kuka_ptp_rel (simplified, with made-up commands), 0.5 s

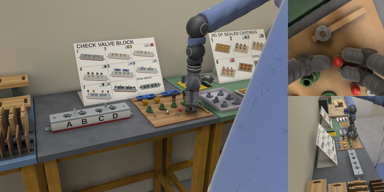R joints 119 55 -129 135 -69 0 41, 534 -316 10, 0 -1 -100, -56 83 -1, 16, tips 0 -20 159, 15 18 160, -15 18 160. Torso joints 639. Camera -52 579 520, 65 -65 -39, -71 -70 0

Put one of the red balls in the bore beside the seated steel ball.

PTP_REL {A1 -0.02, A2 0.01, A3 0.01, A4 -0.05, A5 0.00, A6 0.02, A7 -0.05}
GRIP(4.5)
SET_thumb({thumb_x 0.0, thumb_y 3.4, thumb_z -0.2})
SET_index({index_x 0.0, index_y -2.8, index_z -0.3})
SET_middle({middle_x 0.0, middle_y -9.5, middle_z -0.5})
